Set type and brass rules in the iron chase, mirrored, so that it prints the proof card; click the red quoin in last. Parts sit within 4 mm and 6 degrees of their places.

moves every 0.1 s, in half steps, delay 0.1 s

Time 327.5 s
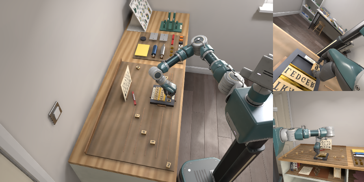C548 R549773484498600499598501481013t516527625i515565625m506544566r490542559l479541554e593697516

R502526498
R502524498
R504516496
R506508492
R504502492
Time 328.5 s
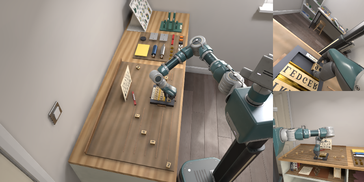C548 R550779483498600499598502481016t516525625i515567626m506544566r490542559l479541554e591697515

Rt500497500i500502500
Rt500496500i500504500
Rt500498500m500499503r500499503l500499502
Rm500498504r500498503l500498503
Rm500500505r500498503
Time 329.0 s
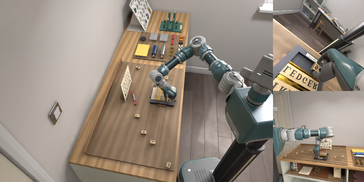C548 R550779483498600499598502481020t516523625i515571626m506543570r490540561l478539556e591697515

Rr500500502l500500502
hold
Rr500501501
hold
Rt499499499r500500501l501500500
R502498498
R502490498t500499500
R502478494500502502500
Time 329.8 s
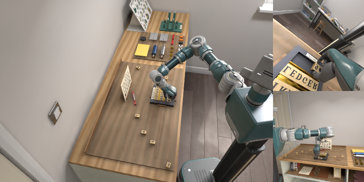C548 R550779483498600499598502481021t515522624i515572626m507544572r490540564l479539558e591697515

R501466478500510506500m500500501r500500501l500500501
R498460454504520510500t500499500i500502500m500500502
R496464422505532516500r500500502l500500501
R493474396507544518500l500500501
R490482381509550518500
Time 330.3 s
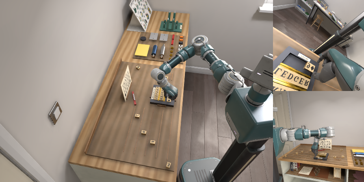C548 R548770469488599504591513461023t515521624i515574626m507544573r490540566l478539559e593697516

R488486379509552516500m500500501
R488492377509552512500
R488494377508552510500
R488496377506552508500
R488496377504554504500
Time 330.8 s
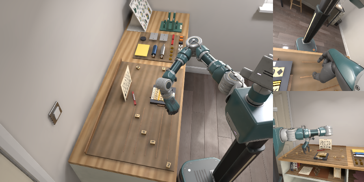C548 R544768441482597518566525429023t515521624i515574626m507544574r490540566l478539559e577696510

R486498377502554502500
R486500377500552500500
R484502377496552500500
R484506379492552498500
R484506381488552497500
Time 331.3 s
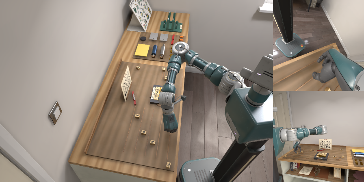C548 R540768411493597525527526407023t515521624i515574626m507544574r490540566l478539559e556697494

R486508381486552499500
R486510383484552501500
R485514385480552501500
R487518393478548503500e450470424
R491522405480544505500
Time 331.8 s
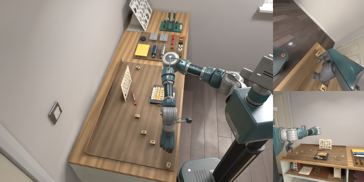C548 R537771381503599512483512402023t515521624i515574626m507544574r490540566l478539559e542699476

R491522428484532507500
R496528452488522503500
R497518478494512504500
hold
hold
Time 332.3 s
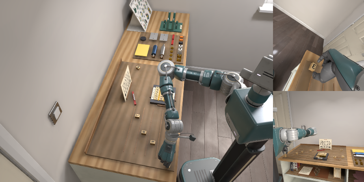C548 R535776367501600501462501407023t515521624i515574626m507544574r490540566l478539559e538704469

hold
hold
hold
R506510494
R508520490500502502500
R508526492
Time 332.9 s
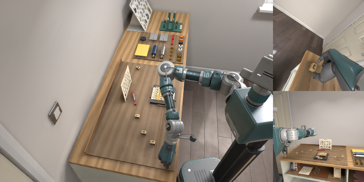C548 R536778366500600501462501408023t515521624i515574626m507544574r490540566l478539559e538706468

R504524496t500503500i500495499
R502514498t500505500i500493499
Ri500494500
Rt500504500i500496500
Rt500504500i500496500
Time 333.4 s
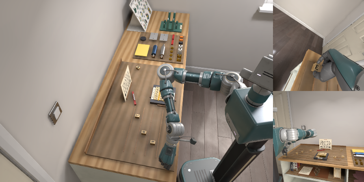C548 R536781366500600501462501408014t515526625i515567626m507544574r490540566l478539559e538709468

Rt500504500
Rt500502499i500497499m500500499
Rt500504499i501494499m500500497r500500497l501500498
hold
R502490498t500506499m500500497r500500497l501500497
R502478500t500507499i500495499m500500497r500500497e500482506
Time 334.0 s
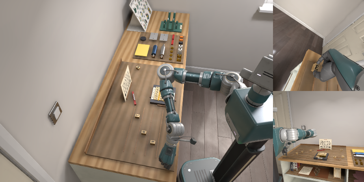C548 R536780366500600501462501408014t515526624i516565626m507544571r490540563l479539557e538709468

R500454510500504500500m500500497l500500498e503466518
R497438526500508500500t501506499m500500497r500501498l500500498e510456535
R487444565500520500500e531458566
R479462603500532500500
R478476625500540500500m500500499r500501498l500501499
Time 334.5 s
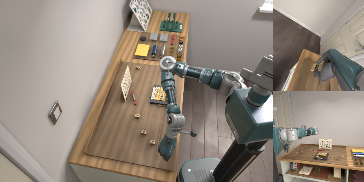C548 R533769379500600500450500414013t515527624i515566626m507544567r490541560l479540555e544700481

R482482627500542500500
R488488626502542500500
R494492626502542500500e606490591
R500492628502542500500e616488584
R504494628500542500500e627492574
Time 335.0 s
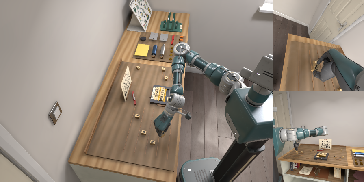C548 R530765413500600500421500438013t515527624i515566626m507544567r490542559l478540554e570698506

R510496627500542500500
R516498627502542500500
R522498627502542498500
R526500625502542498500
R532502624502542500500
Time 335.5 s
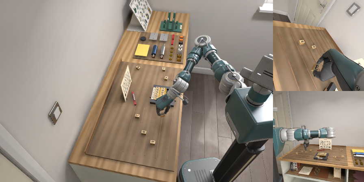C548 R534765446501600500404500472013t515527624i515566626m507544567r490542559l478540554e606697518

R538504622502542500500e640494501
R544504622500542500500e641496491
R548506618500540500500e633496482
R549510612502538500500e617492476
R547514598502534500500
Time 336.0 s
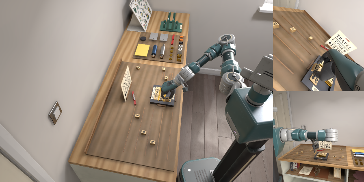C548 R545766478500600499400500508013t515527624i515566626m507544567r490542559l478540554e639696515

R535524570502526500500
R522528539500514500500
R507522514500506500500
R502508504
hold
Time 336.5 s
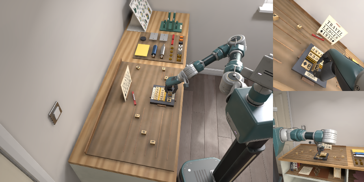C548 R550771488500600500402500520013t515527624i515566626m507544567r490542559l478540554e648695512

Rt499506499i501494499
hold
hold
hold
hold
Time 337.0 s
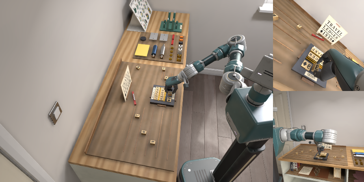C548 R550771488500600500402500520013t514527625i515565626m507544567r490542559l478540554e648695512

R498500496
hold
R498500498
hold
hold
R500506500498504502500t502506498i501494498
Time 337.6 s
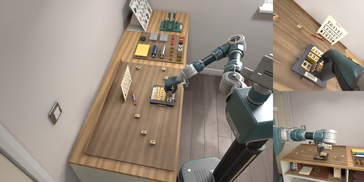C548 R550771488500600500402500520013t514527625i515565626m507544567r490542559l478540554e647695512

R500512502496506504500
R500520500
R500526498
R498528498
R498524498
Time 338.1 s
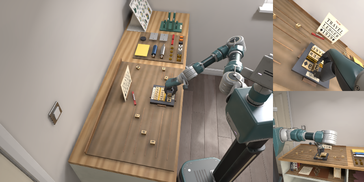C548 R550777489498600498403499523013t515526624i515565625m507544567r490542559l478540554e646697513

R500516494
R502510492
hold
Rt500505499i500496499
R500500496t500502500i500499500
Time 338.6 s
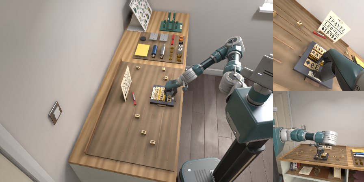C548 R550779488498600498403499523013t515526624i515565625m507544567r490542559l478540554e646698513

Rt500499500i500501500
Rt500499500i500501500
Rt500498500i500502500
Rt500497500i500502500
Ri500502500
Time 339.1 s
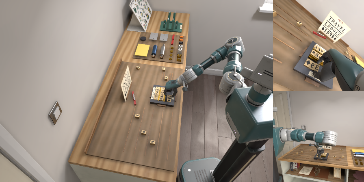C548 R550779488498600498403499523018t515523624i515568625m507544567r490542559l478540554e645698513

Rt500499500i500503500m500500503r500499503l500499502
Rm500499505r500499505l501498503
Rm499500506l501498503
Rl501499502
Rt500499500i500501500m500500502r500500502
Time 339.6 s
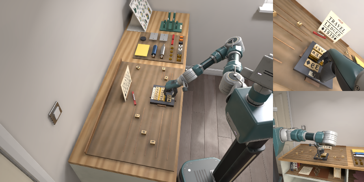C548 R550779488498600498403499523020t515522624i515571625m506543573r490540565l479539558e645698513

Rl500501501
hold
Ri499501500l500501501
R500498498
R500490498i499502500
R500480500500498498500
R499470514500488490500i500501500
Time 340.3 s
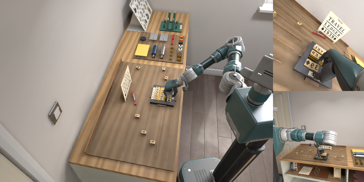C548 R550777488500600498402500522021t515522624i515572625m507543573r490540565l479539559e646697513

R497466528499476482500t500498500i500501500l500500501e486446505
R494472544499460476500m500500501r500500501e470442507
R491482556499450474500e453442510
R491488562501444476500
R493492564503440482500
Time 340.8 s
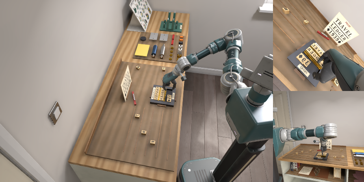C548 R550771500519598501403519488023t515520624i515573625m507543574r490540566l479539559e638684515

R497496566505436488500
R499496572504430494500
R498498578500428502500
R500504582494426510500
R502508582487428515500
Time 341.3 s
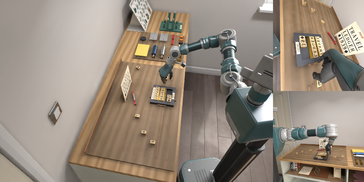C548 R549771523514598513431520430023t515520624i515573625m507543574r490540566l479539559e631689517

R502512576481434519500
R501514566479444519500
R500518548481460515500
R501518530488474509500
hold
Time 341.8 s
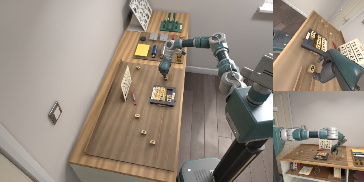C548 R548775535499600501460500409023t515520624i515573625m507543574r490540566l479539559e619696519

R502502502
hold
hold
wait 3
R502498496
R504496496
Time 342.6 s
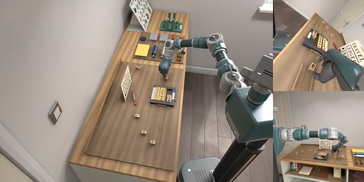C548 R548776536499600501461500408023t515520624i515573625m507543574r490540566l479539559e618696519

hold
hold
hold
R506508492498498500500
R513518489498498498500
R510524490
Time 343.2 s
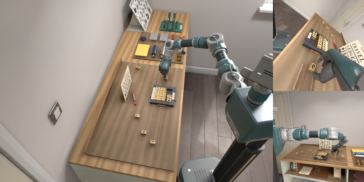C548 R549777535499600500462500408023t515520624i515573625m507543574r490540566l479539559e618696519

R504522494t500503500i500497500
R502514498t500505500i500495500
R502504498i500495500
Rt500504500i500495500
Rt500503500i500495500
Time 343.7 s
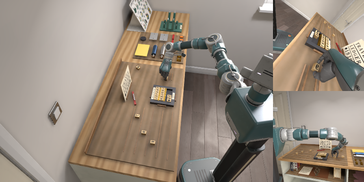C548 R550781535500600500462500408015t515525624i515568625m507543574r490540566l479539559e617696519

Rt500503500
Rt501500500i500498500
Rt500505499i501494498m500500498r500500499l500500499
Rm500500497r500500497l500500497
R500490498t500507499i501493499m500500497
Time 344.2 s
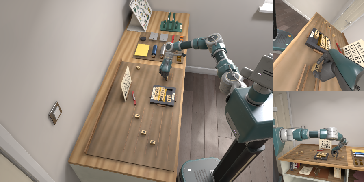C548 R550781535500600500462500408013t515526624i515565625m507543573r490540565l479539559e617696519

R500476496i501495499m500500497r500500497
R500456490504506498500m500500497r500500497l501501498e526502497
R503444480510514496500i500496499m500500497l501501498
R502450456519536489500m500500497r499501498l500501498
R503468434527556481500t500498501i499503501m499500505r500500505l500499504
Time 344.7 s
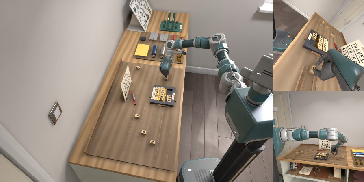C548 R550772533502600505455505411004t515532623i516559624m507543568r491541561l479540555e627694518

R500480420525568481500t500497501i499505501m499500503r500500503l500499502
R499488436515558487500i499505501m500500503
R498496466504532494500m500500502r500500502l500500502
Rl500500502
R500500500m500500502
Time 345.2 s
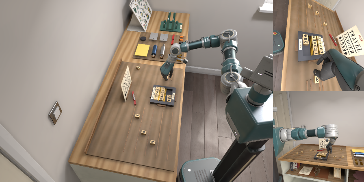C548 R551769520518597515424523439009t515530624i515564625m506543572r490540565l479539558e634688516

hold
hold
hold
hold
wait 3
R500500508498490504500t500496500i500504500
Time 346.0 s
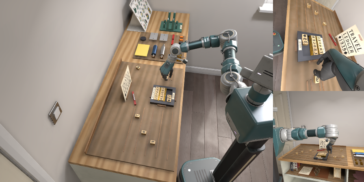C548 R551769520518597514424523439009t515530624i515564625m507543574r490540566l478539559e634688516

R499500522494476508500t500491500i500509500
R498504542487460511500
R497508554483448515500t500494500
R495514558481446515500
R496520552483450511500
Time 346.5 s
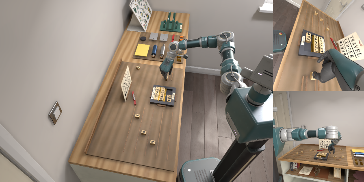C548 R550771531504600506449508415023t515521624i515573625m507543574r490540566l478539559e627694518

R496526536488464507500
R499526520494478506500
R502516508498490502500
R502504500500496500500
hold
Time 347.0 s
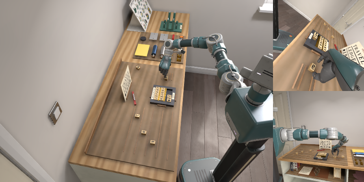C548 R549775536500600500465500406023t515520624i515573625m507543574r490540566l478539559e616696519

R502500498
hold
hold
hold
R508510492
R512522491500502500500
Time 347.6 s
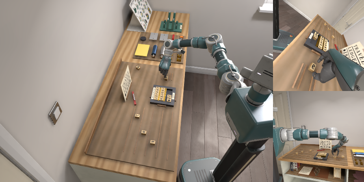C548 R549777536500600501465500406023t515520624i515573625m507543574r490540566l478539559e617696519

R510526492
R504524496t500504500i500498500
Rt500506500i500496500
Ri500496500
R502498496t500505500i500495500
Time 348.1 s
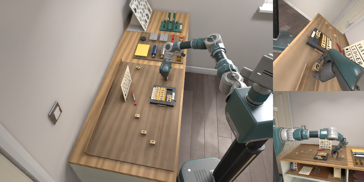C548 R550781535500600500465500406016t515526624i515570625m507543574r490540566l478539559e616696519

Rt500504500i500495500
Ri500495500
Rt500502499i500498499
Rt501505498i501495498m500500498r500500498l500500498
R500498498m500500497r500500497
R500490498t500506499i500494499m500500497l501500497
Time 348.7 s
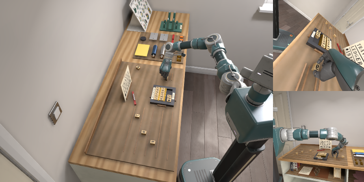C548 R550781535500600500465500406013t515527624i515567625m507543573r490540565l478539558e616696519

R500476496m500500497r500500497
R502456490504506498500m500500497r500500497l501501498
R503442480510514496500i501495499m500500497l500501498
R502450456519536489500
R501468434527558483500m500501498r499501498l500500499
